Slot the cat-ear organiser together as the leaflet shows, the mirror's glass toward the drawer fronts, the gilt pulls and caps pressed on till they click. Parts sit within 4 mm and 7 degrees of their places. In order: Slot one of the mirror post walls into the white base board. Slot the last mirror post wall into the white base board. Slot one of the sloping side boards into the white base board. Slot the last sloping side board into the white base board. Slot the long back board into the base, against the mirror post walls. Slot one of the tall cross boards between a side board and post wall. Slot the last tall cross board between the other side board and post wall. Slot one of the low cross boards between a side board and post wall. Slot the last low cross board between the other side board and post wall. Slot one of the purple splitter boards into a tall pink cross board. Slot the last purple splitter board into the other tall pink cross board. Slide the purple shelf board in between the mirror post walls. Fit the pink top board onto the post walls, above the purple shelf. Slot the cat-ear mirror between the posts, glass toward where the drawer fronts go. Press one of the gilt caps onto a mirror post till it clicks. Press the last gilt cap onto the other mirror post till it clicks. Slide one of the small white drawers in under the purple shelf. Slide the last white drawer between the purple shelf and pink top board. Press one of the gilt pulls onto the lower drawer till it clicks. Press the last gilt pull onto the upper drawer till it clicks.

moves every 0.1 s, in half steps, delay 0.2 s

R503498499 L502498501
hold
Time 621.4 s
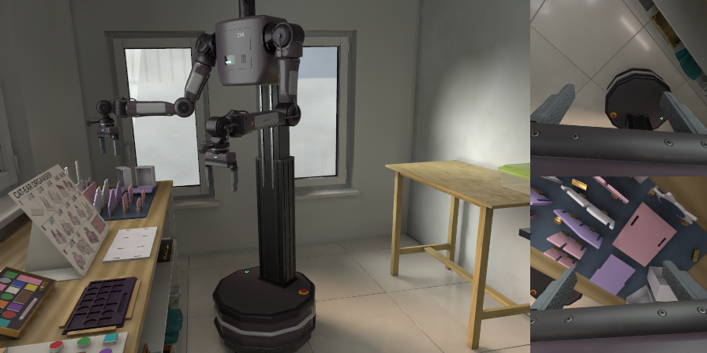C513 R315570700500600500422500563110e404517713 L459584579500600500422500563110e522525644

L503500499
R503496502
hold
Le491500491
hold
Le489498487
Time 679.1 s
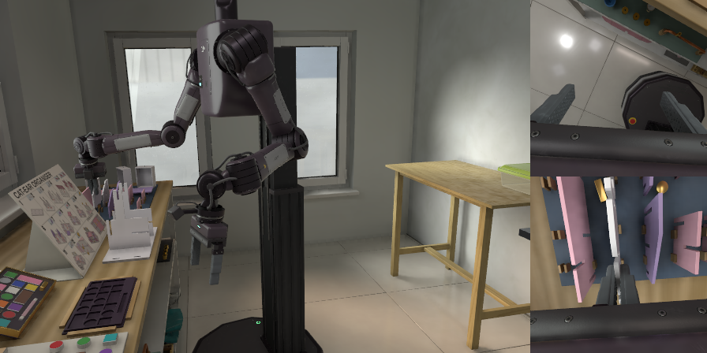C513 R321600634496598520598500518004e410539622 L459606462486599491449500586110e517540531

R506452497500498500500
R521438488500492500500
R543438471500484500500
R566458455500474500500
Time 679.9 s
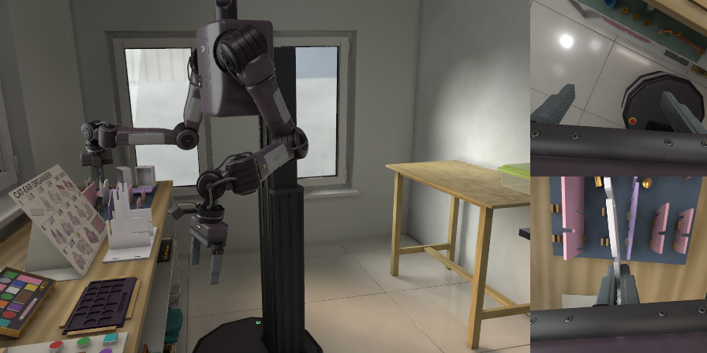C513 R336586623491598519592500539004e427544634 L459606462485599491449500586110e517540531

R588490438500464500500
R588490438500464500500
R588490438500464498500
R588490436500462498500
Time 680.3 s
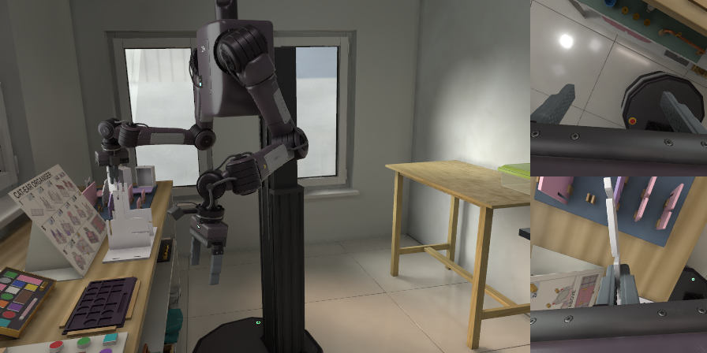C513 R355583609487598516578500563004e439544642 L459606462485599491449500586110e517540531

R588490438500462500500
R588490438500464500500
R588490438498464500500
R586490439498464498500
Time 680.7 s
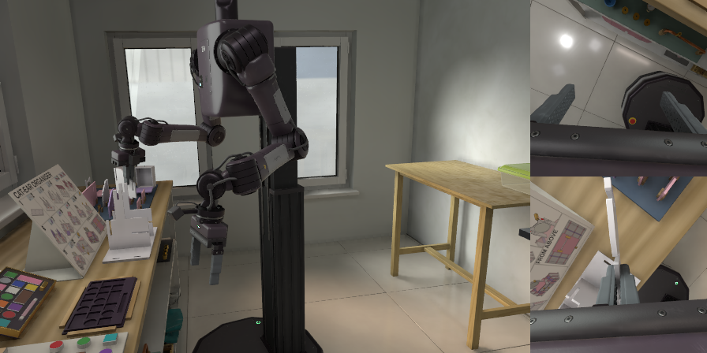C513 R372581597483598513560500580004e444541649 L459606461485599491449500586110e517540531

R586490439500464498500
R584490439500466500500
R578490443498468500500
R564492455498474500500
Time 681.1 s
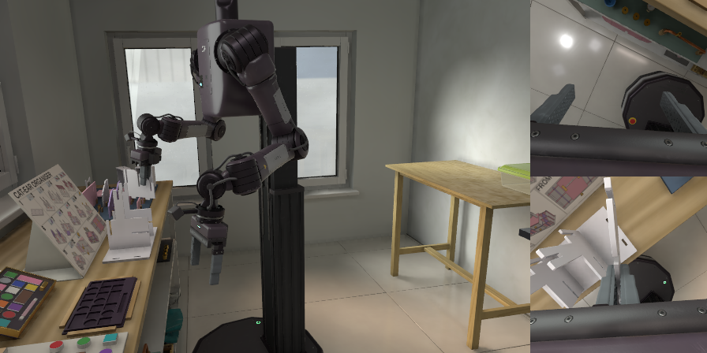C513 R393579582481598507533499594004e441536657 L459606462485599491449500586110e517540531

R547494467500480500500
R524496481
hold
R502500500
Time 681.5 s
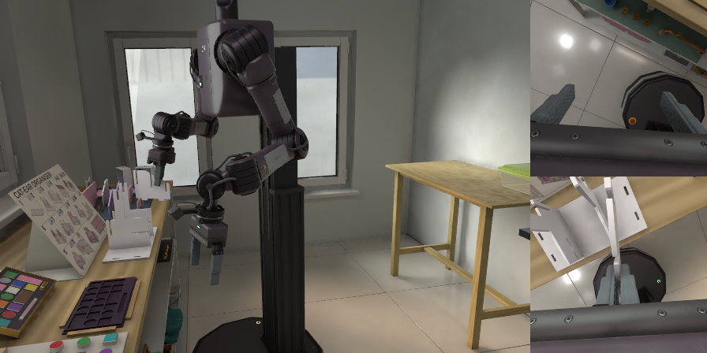C513 R406578573479598504516500599004e435535657 L459606461485599491449500586110e517540531

hold
B500500501
B499503510
B497508525
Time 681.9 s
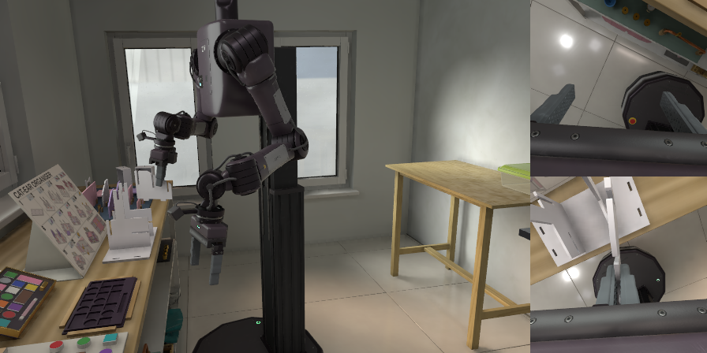C513 R406578573480598504516500599004e436535657 L459606461485599491449500586110e517540531

B494513542
B492516555
R506498496500498500500 B491518563
B491519564
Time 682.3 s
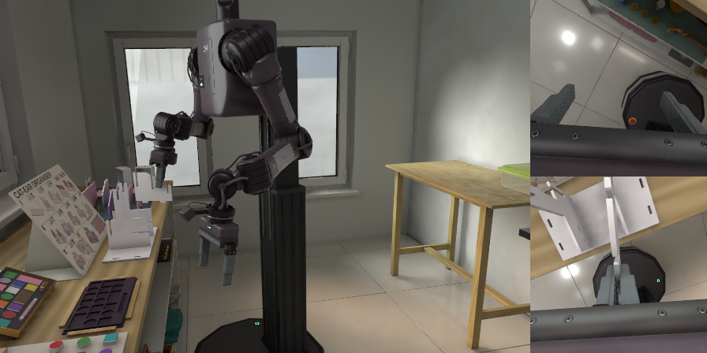C513 R409578563480598501507500600004e430535647 L472606457487599490441500581110e525540531

B492518560
B493515551
B495510537
B498505519
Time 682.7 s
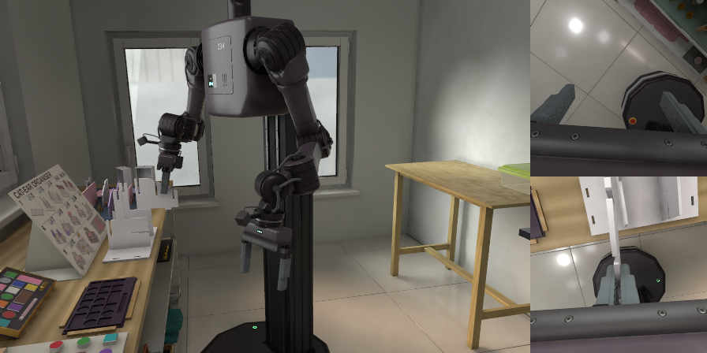C513 R419578542480598497487500599004e424536631 L501606450488599488427500568110e538540534

hold
R497500505
hold
hold
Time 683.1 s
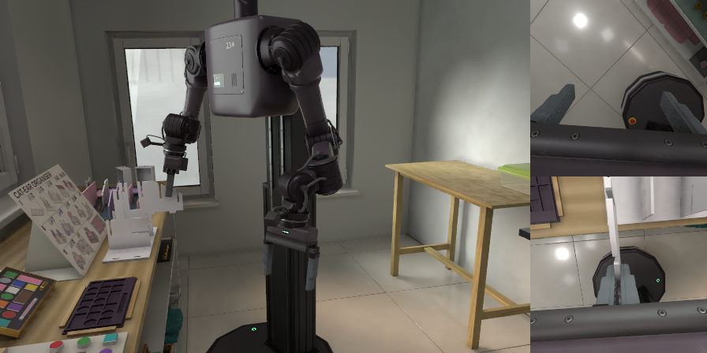C513 R421578538480598496482500598004e423536628 L508606450489599487424500564110e540540535

hold
R487512495
R465528490
R446544485
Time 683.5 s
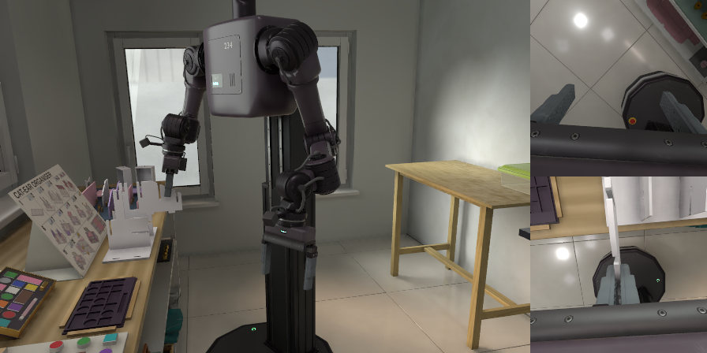C513 R421578538480598496482500598004e423536628 L508606450489599487424500564110e540540535

R433554480
R425558477
R425560477
R431564480
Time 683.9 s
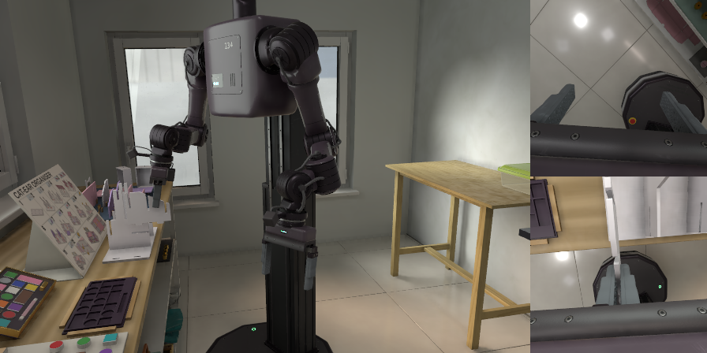C513 R408589534481598497482500598004e435542622 L508606450489599487424500564110e540540535

R442564485
R465552490
R488538497
R500524500
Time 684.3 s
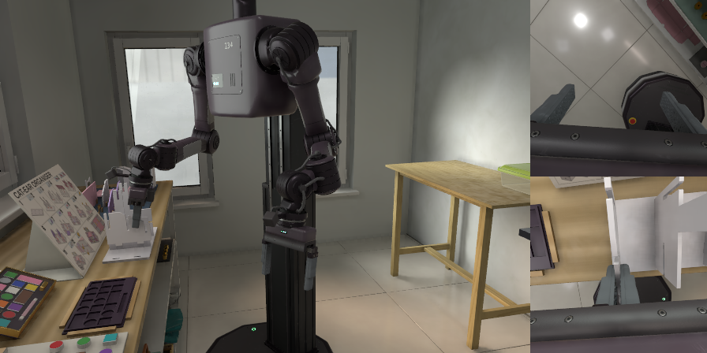C513 R394603530481598497482500598004e443546612 L508606450489599487424500564110e540540535

R502514500
hold
hold
hold
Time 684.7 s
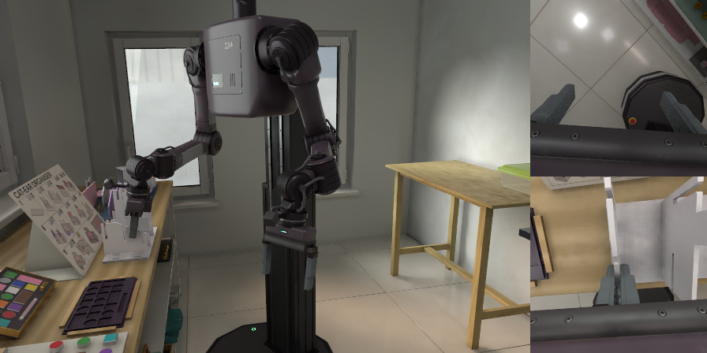C513 R394608529480598496482500598004e444546611 L508606450489599487424500564110e540540535

hold
R500502502
R500504502
R500504502
R500504502
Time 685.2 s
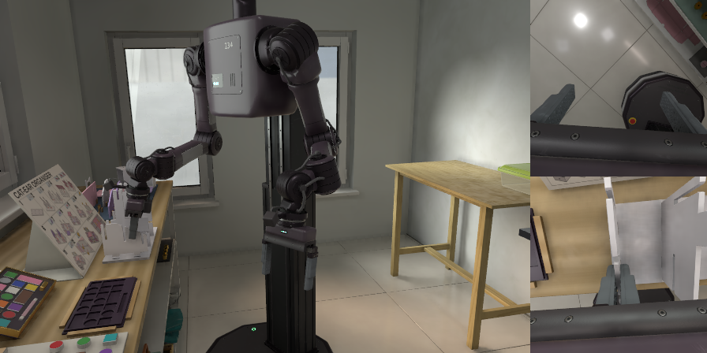C513 R394609529480598496482500598004e445546611 L508606450489599487424500564110e540540535

R500504500
R500504500
R500504500
R501504502
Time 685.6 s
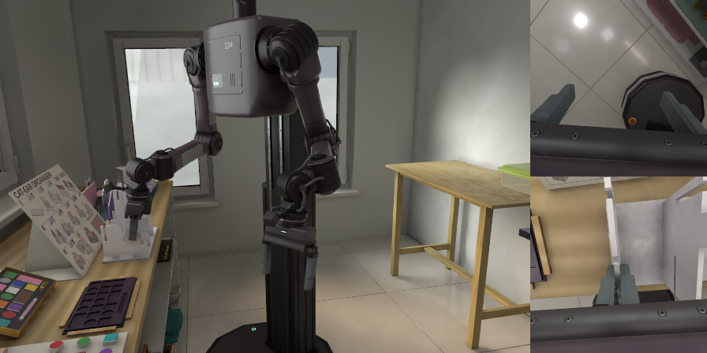C513 R393610529480598496482500598004e445547610 L508606450489599487424500564110e540540535

R501504502
R501504502
hold
hold
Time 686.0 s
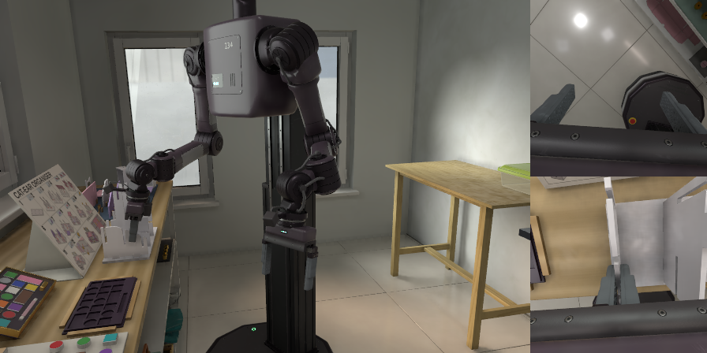C513 R393611529480598496482500598004e445547610 L508606450489599487424500564110e540540535

hold
R500502500
R500504500
R501504502
R501502502
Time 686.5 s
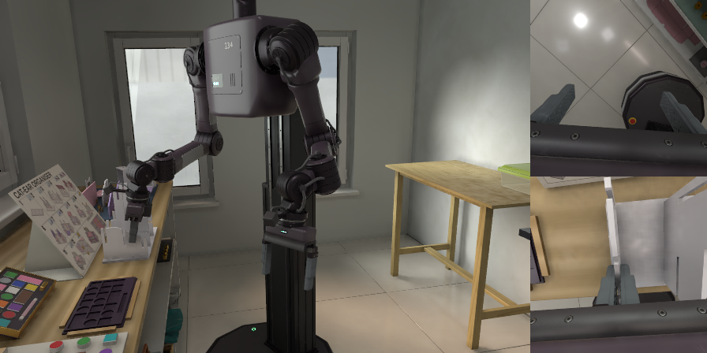C513 R393612529480598496482500598004e446547610 L508606450489599487424500564110e540540535

hold
R500500502500498500500
hold
hold
R500502500500500500510
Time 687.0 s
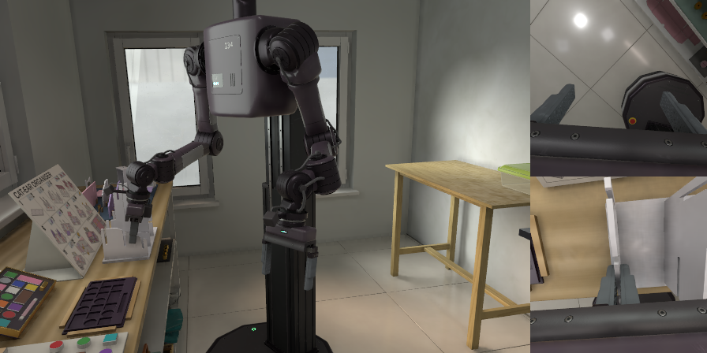C513 R393612529480598496482500598004e446547610 L508606450489599487424500564110e540540535

R501502502500500500504
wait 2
R500500500
hold
R501498502500500500519
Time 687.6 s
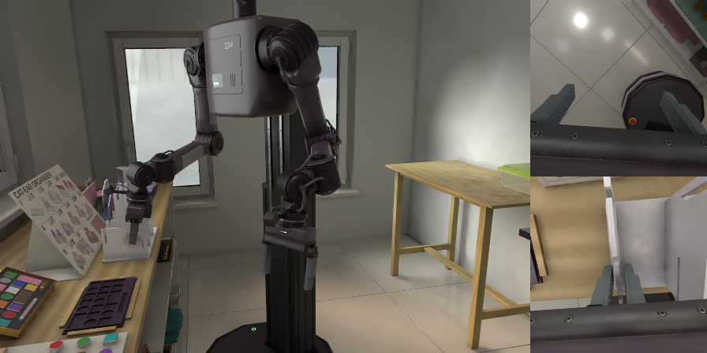C513 R393612529480598496482500598007e446547610 L508606450489599487424500564110e540540535

R501498502
hold
hold
hold
hold
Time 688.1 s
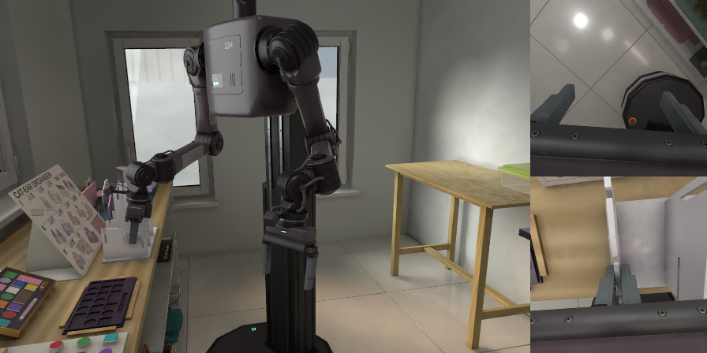C513 R393612529480598496482500598010e446547610 L508606450489599487424500564110e540540535

hold
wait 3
R501480502
R501458502
R500438502
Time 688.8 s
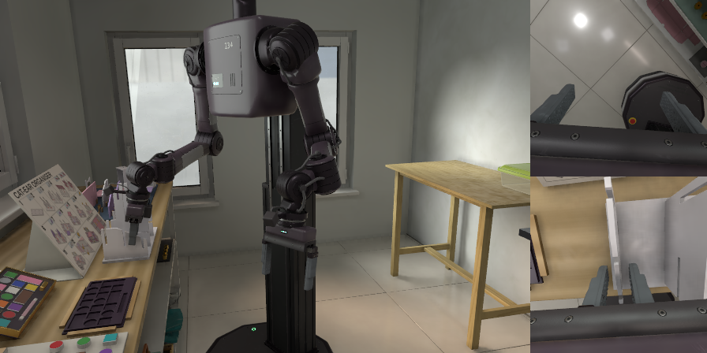C513 R393612529480598496482500598026e445547610 L508606450489599487424500564110e540540535

R498424501
R485432505500512500500
R467450511500526500500
R450468513500540500500
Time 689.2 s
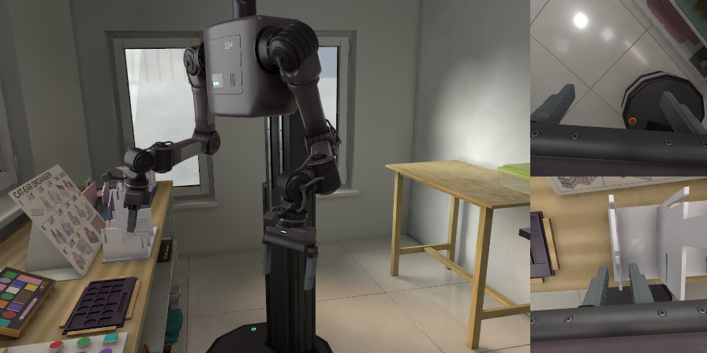C513 R393599529480598496482500598026e442546613 L508606450489599487424500564110e540540535

R439478517500548500500
R432482519500554500500
R432484519500556500500
R431482521500556500500
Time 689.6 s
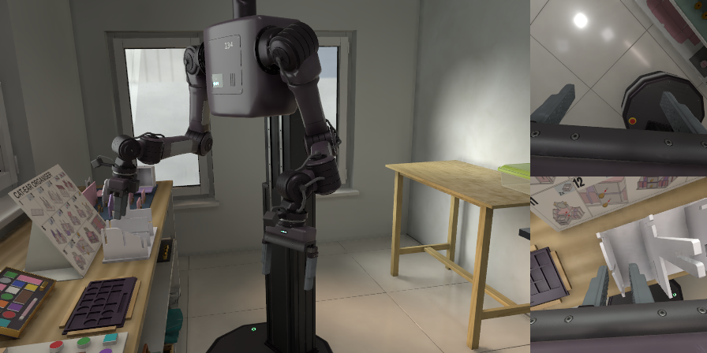C513 R381591532480598503514500599026e433546608 L508606450489599487424500564110e540540535

R432482519500554500500
R434482520501554502500
R438484519501552502500
R447486515500542500500
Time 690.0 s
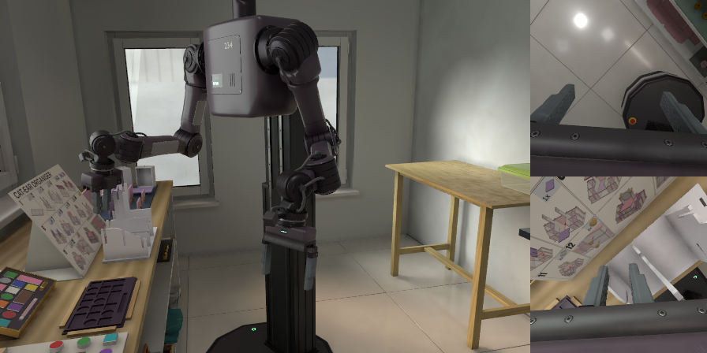C513 R366587536483598511554500584026e423544602 L508606450489599487424500564110e540540535

R460488511500532500500
R482492508500518500500
hold
R502498500
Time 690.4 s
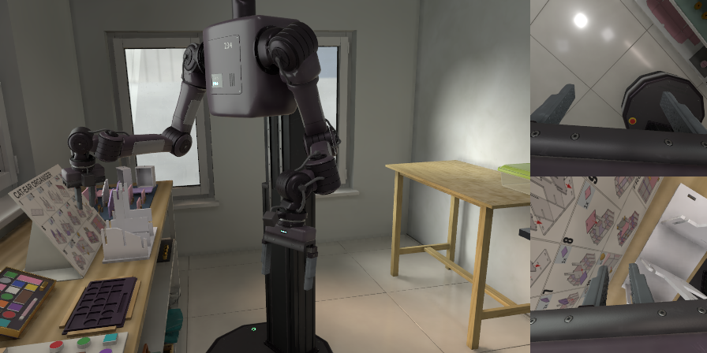C513 R355585539487598516576500565026e417543597 L508606450489599487424500564110e540540535

hold
B500499499
B500494492
B499486480
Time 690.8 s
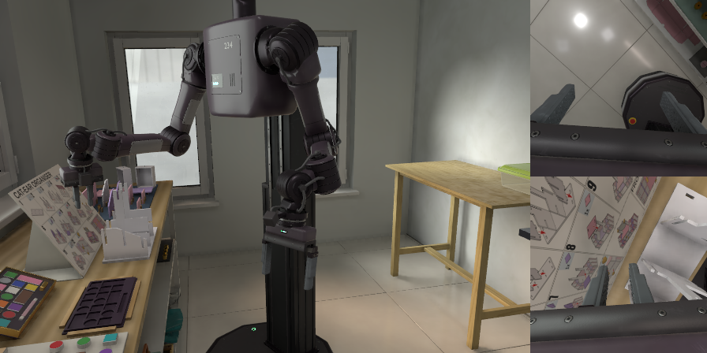C513 R355585539487598516577500564026e417543597 L508606450489599487424500564110e540540535

B498475465
B497466452
B496458441
B496453434
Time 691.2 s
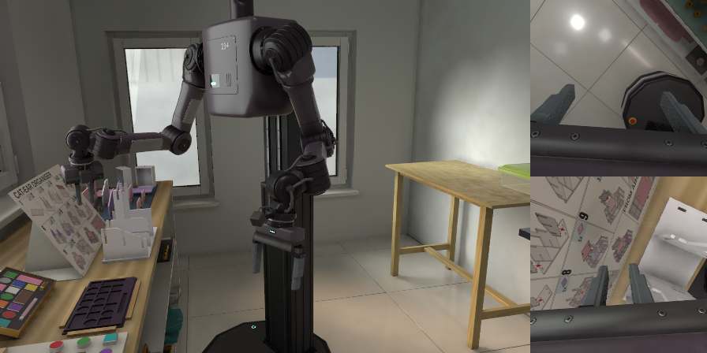C513 R350584556488598517581500558026e415543613 L495606455488599488429500570110e532540539

B495450430
B494449428
B494451430
B495455435
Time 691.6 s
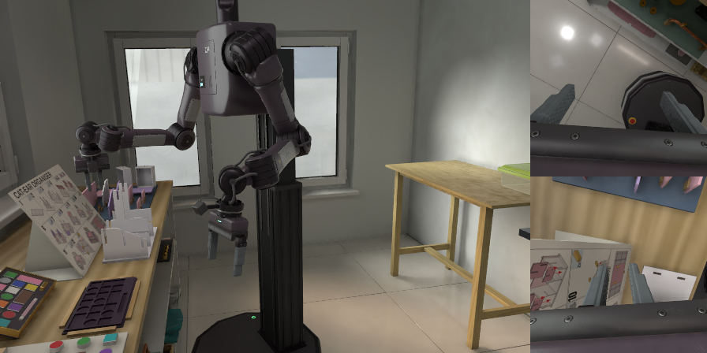C513 R340585604492598519591499540026e417543647 L462606476486599491444500583110e515540550

B496460443
B497467453
B498476466
B499487481
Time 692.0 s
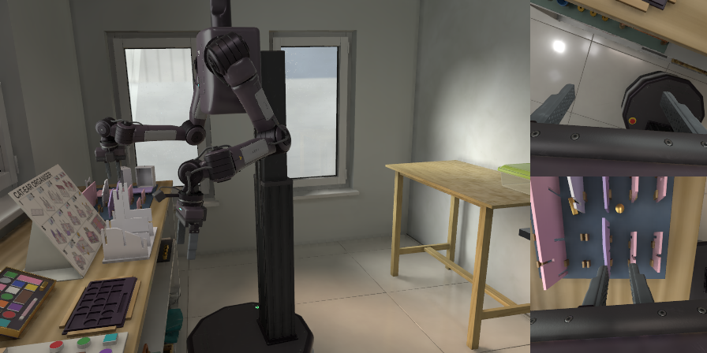C513 R341585650496598520597500522026e424543675 L437606501485599493461500592110e503540562

hold
hold
hold
hold
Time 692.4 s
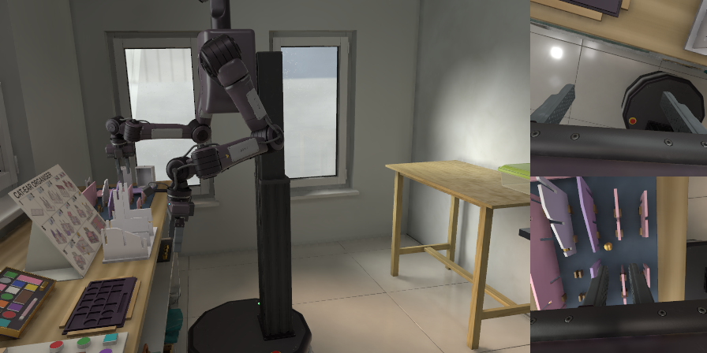C513 R343585661497598520598500517026e425543680 L431606507484599494466500594110e501540564

hold
R502500506
hold
hold
